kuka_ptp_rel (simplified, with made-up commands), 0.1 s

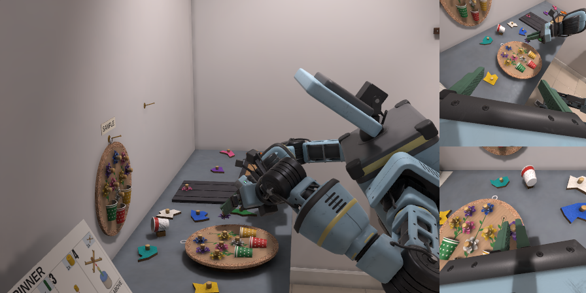R joints 110 32 -80 117 -145 71 64, 584 -35 882, 72 33 -62, 42 -91 0, 13. L joints 65 82 -2 113 123 -72 150, 465 341 1049, 40 -71 -58, -86 -50 1, 110. Torso joints 307. Base. Camera 352 1472 1506, 16 -95 -26, -99 -16 -1

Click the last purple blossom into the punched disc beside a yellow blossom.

R: PTP_REL {A1 -0.74, A2 -0.74, A3 -0.43, A4 -0.21, A5 -1.21, A6 0.15, A7 0.57}
R: GRIP(12.5)
L: PTP_REL {A1 0.05, A2 -0.01, A3 -0.03, A4 0.01, A5 -0.02, A6 0.00, A7 0.03}
